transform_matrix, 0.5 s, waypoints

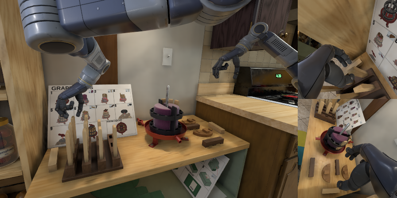R 387 -209 343, 0 0 -100, 50 87 0, 69, tips 15 4 124, 24 89 126, 6 88 125, -10 40 66, -21 39 59. L 500 496 174, 0 0 -100, -2 -100 0, 26, tips 14 -26 124, 23 -67 125, 6 -67 125, -10 -40 66, -22 -39 59. Base. Camera -131 421 383, 90 -38 -23, -38 -92 4
right matrix: -0.868 0.496 0.002 0.387 0.496 0.868 -0.003 -0.209 -0.003 -0.002 -1.000 0.343; gripper: 0.069; thumb: 0.015 0.004 0.124; index: 0.024 0.089 0.126; middle: 0.006 0.088 0.125; ring: -0.010 0.040 0.066; little: -0.021 0.039 0.059
left matrix: 1.000 -0.023 0.000 0.500 -0.023 -1.000 -0.002 0.496 0.000 0.002 -1.000 0.174; gripper: 0.026; thumb: 0.014 -0.026 0.124; index: 0.023 -0.067 0.125; middle: 0.006 -0.067 0.125; ring: -0.010 -0.040 0.066; little: -0.022 -0.039 0.059
base: 0.000 0.000 0.000

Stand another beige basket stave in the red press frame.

right matrix: -0.868 0.496 0.002 0.387 0.496 0.868 -0.003 -0.209 -0.003 -0.001 -1.000 0.343; middle: 0.006 0.089 0.125; little: -0.021 0.039 0.060
left matrix: 1.000 -0.028 0.000 0.500 -0.028 -1.000 0.000 0.496 0.000 0.000 -1.000 0.157; thumb: 0.015 -0.025 0.124; little: -0.021 -0.039 0.060
